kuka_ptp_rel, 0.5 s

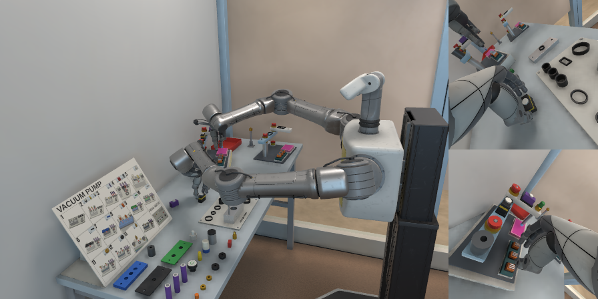R joints 89 54 -88 82 73 -104 129, 745 -367 934, -1 0 -100, 8 -100 0, 32, tips 15 26 134, 26 75 135, 7 75 135, -11 44 71. L joints 79 19 -59 57 103 -71 -53, 725 -69 822, 0 0 -100, 15 99 0, 46, tips 14 -20 134, 26 -82 135, 7 -82 135, -11 -43 70. Torso joints 597. Base. Camera 145 1240 1583, 31 -88 -36, -95 -31 -5

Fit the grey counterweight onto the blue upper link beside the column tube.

R: PTP_REL {A1 0.53, A2 -1.53, A3 0.31, A4 12.31, A5 -5.79, A6 6.80, A7 -7.68}
R: GRIP(32.2)
L: PTP_REL {A1 -2.00, A2 11.82, A3 0.28, A4 9.07, A5 3.02, A6 -0.66, A7 1.87}
L: GRIP(46.0)
L: SET_ring({ring_x 0.0, ring_y 0.0, ring_z 1.0})
